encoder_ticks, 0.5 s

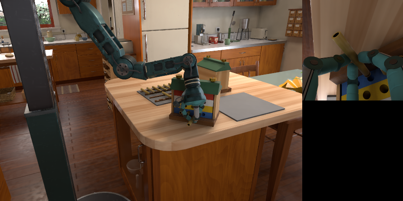R joints 33 26 76 -27 -89 -104, 470 -271 956, 16 15 -98, 31 93 19, 11, tips 0 -12 150, 16 9 151, -9 5 150. Torso joints 834. Base. Camera -23 -971 1377, 36 86 -37, 92 -40 -3
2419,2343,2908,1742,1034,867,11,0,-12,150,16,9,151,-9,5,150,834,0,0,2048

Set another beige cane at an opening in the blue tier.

2413,2345,2906,1741,1037,875,0,1,-6,147,-1,-2,140,-2,7,148,834,0,0,2048
